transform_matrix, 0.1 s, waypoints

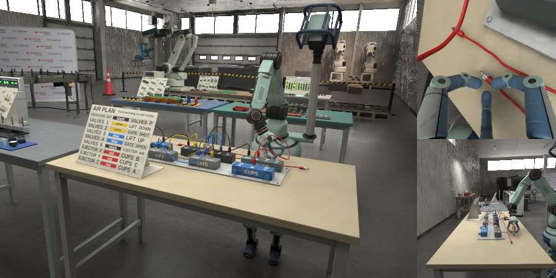R 367 106 25, 2 57 -82, -4 -82 -57, 19, tips 0 -18 130, 15 9 129, -15 9 129. Base. Camera 1881 385 510, -88 -40 -25, -42 91 3
matrix: 0.999 -0.039 0.025 0.367 -0.046 -0.818 0.573 0.106 -0.002 -0.574 -0.819 0.025; gripper: 0.019; thumb: 0.000 -0.018 0.130; index: 0.015 0.009 0.129; middle: -0.015 0.009 0.129
base: 0.000 0.000 0.000

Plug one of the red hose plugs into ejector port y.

matrix: 0.999 -0.032 0.021 0.368 -0.038 -0.819 0.573 0.107 -0.001 -0.573 -0.819 0.022; gripper: 0.018; index: 0.012 0.007 0.129; middle: -0.013 0.007 0.128
